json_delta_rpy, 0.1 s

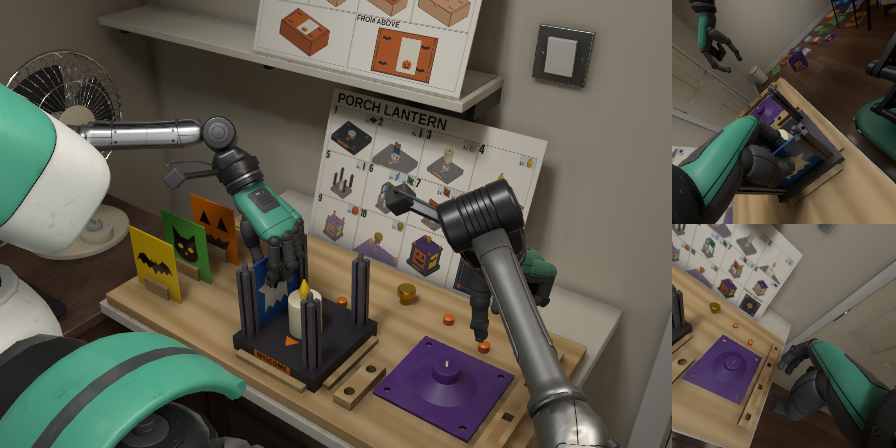R 493 -289 1048, 0 1 -100, 100 -5 0, 40, tips 15 19 124, 24 74 126, 7 74 125, -10 40 66, -21 40 59. L 492 67 963, 0 -3 -100, 12 99 -3, 5, tips 15 -34 125, 21 -55 126, 5 -54 125, -13 -52 122, -27 -52 109. Base. Camera -119 -508 1556, 69 51 -52, 59 -81 0

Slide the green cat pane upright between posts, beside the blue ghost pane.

{"right": {"grip": 0.42}, "left": {"position": {"x": 0.5, "y": 0.6, "z": 12.5}, "grip": 0.24, "thumb": {"thumb_x": 0.0, "thumb_y": 0.9, "thumb_z": 0.0}, "index": {"index_x": 0.0, "index_y": -1.9, "index_z": 0.0}, "middle": {"middle_x": 0.2, "middle_y": -2.1, "middle_z": 0.0}, "ring": {"ring_x": 1.0, "ring_y": 0.8, "ring_z": 0.0}, "little": {"little_x": -1.0, "little_y": -4.2, "little_z": 0.0}}}
